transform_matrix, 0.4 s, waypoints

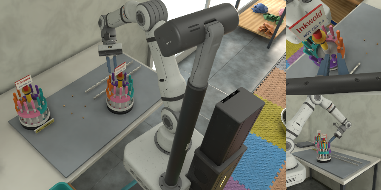R 465 30 189, -62 32 -71, 53 85 -8, 16. Base. Camera -361 610 1033, 51 -49 -70, -64 -76 6
matrix: -0.578 0.528 -0.622 0.465 0.423 0.846 0.325 0.030 0.698 -0.075 -0.713 0.189; gripper: 0.016
base: 0.000 0.000 0.000

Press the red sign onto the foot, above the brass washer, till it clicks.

matrix: -0.578 0.528 -0.622 0.460 0.423 0.846 0.325 0.034 0.697 -0.075 -0.713 0.183
